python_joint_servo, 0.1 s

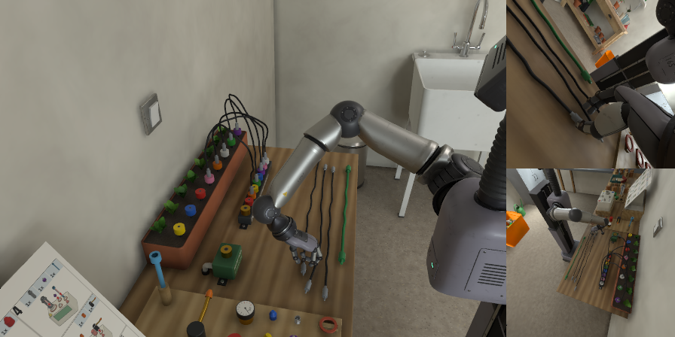R joints 116 20 40 92 146 80 33, 398 -85 33, 0 3 -100, -99 -11 0, 21, tips 12 23 104, 20 56 106, 5 56 105, -8 34 56. Torso joints 730. Base. Camera 325 628 808, 23 -80 -56, -97 -24 -5
arm.servo_j([2.018, 0.343, 0.690, 1.607, 2.540, 1.398, 0.578])
arm.gripper.move(0.021)
arm.move_thumb(0.012, 0.023, 0.104)
arm.move_index(0.020, 0.056, 0.106)
arm.move_middle(0.005, 0.056, 0.105)
arm.move_ring(-0.008, 0.034, 0.056)
torso.move(0.730)
base.move(0.000, 0.000, 0.000)

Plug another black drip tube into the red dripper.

arm.servo_j([1.972, 0.331, 0.675, 1.581, 2.525, 1.373, 0.572])
arm.move_thumb(0.013, 0.023, 0.105)
arm.move_middle(0.005, 0.056, 0.106)
arm.move_ring(-0.008, 0.034, 0.055)
